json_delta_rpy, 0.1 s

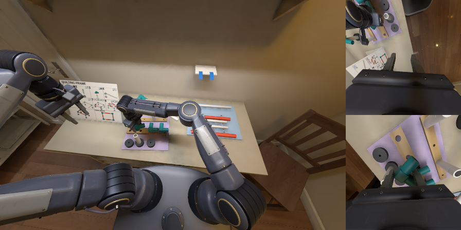R 392 281 129, 0 0 -100, 94 -34 0, 50. L 272 420 392, 0 0 -100, -93 36 0, 42. Base. Camera 45 11 779, 58 6 -81, 11 -99 0

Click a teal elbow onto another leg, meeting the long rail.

{"right": {"position": {"x": -5.8, "y": -1.1, "z": 7.2}, "rotation": {"roll": 0.1, "pitch": -0.1, "yaw": 3.7}, "grip": 0.36}}
